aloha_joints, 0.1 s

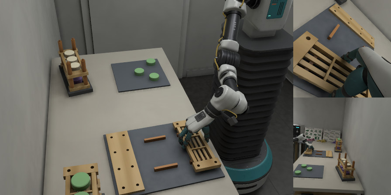R joints 43 22 50 -20 -83 74, 543 -542 38, 0 0 -100, 5 -100 0, 84, tips 15 -4 125, 23 97 127, 6 94 125, -10 41 65, -21 39 58. Torso joints 401. Base. Camera 1327 -912 912, -77 17 -61, 21 98 1
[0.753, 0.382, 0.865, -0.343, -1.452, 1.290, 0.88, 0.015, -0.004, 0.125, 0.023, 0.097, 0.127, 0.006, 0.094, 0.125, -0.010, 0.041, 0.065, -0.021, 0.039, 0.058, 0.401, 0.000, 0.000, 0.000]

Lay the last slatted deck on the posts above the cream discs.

[0.753, 0.387, 0.887, -0.338, -1.472, 1.280, 0.71, 0.016, 0.026, 0.127, 0.022, 0.088, 0.129, 0.006, 0.078, 0.124, -0.010, 0.041, 0.062, -0.020, 0.040, 0.056, 0.401, 0.000, 0.000, 0.000]
